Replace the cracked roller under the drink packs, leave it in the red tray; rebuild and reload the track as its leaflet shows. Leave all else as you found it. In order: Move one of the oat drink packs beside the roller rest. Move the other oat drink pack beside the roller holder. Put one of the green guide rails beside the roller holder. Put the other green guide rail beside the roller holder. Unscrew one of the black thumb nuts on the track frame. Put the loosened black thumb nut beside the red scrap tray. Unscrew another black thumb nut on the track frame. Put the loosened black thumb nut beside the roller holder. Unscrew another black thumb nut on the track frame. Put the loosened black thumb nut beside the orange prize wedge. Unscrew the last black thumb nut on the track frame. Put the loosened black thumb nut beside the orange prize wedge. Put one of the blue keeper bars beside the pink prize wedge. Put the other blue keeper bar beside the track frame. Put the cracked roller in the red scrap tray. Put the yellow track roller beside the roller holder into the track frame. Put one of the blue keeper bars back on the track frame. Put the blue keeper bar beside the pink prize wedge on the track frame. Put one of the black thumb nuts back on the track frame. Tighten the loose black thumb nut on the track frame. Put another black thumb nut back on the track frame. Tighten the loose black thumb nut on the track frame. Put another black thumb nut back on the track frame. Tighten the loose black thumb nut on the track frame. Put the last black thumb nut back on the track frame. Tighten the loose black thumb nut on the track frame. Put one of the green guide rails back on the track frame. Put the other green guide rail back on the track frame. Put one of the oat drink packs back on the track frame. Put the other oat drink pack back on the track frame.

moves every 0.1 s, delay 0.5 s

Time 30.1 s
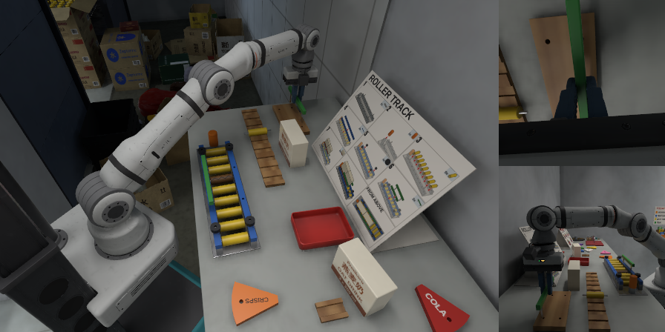C544 R543657494497600499598504520011e475602433

R501501495
R501502497500500499500
R500504499
R500505500
R500505500
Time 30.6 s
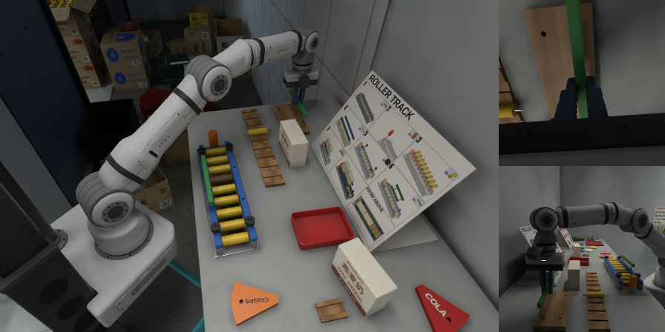C544 R544658491499600500598501520011e473597430

R500505500
R500505500
R500505500
R500505500
R500505500
